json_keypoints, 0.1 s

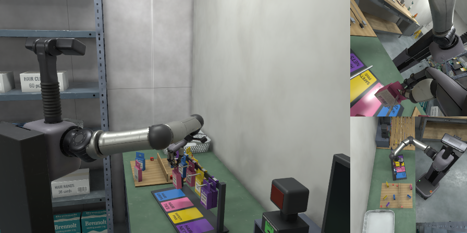R 371 -359 205, 0 0 -100, -82 57 0, 0, tips 13 33 104, 20 44 105, 5 44 105, -8 36 48. Base. Camera -597 -968 721, 82 52 -26, 54 -84 1
{"arm": {"points": [371.1, -358.4, 324.7, 379.3, -364.3, 204.7, 362.9, -352.9, 204.7], "thumb": [12.8, 33.0, 104.2], "index": [20.4, 44.1, 105.4], "middle": [5.3, 43.7, 105.3], "ring": [-8.5, 35.5, 48.0]}, "base": [0.0, 0.0, 0.000]}

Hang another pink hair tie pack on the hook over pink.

{"arm": {"points": [375.9, -361.5, 323.9, 381.4, -364.6, 203.6, 364.8, -353.4, 204.3], "thumb": [13.2, 40.2, 102.0], "index": [19.4, 40.7, 104.1], "middle": [4.9, 41.0, 104.0], "ring": [-8.5, 35.6, 47.9]}, "base": [-0.1, -0.1, 0.000]}
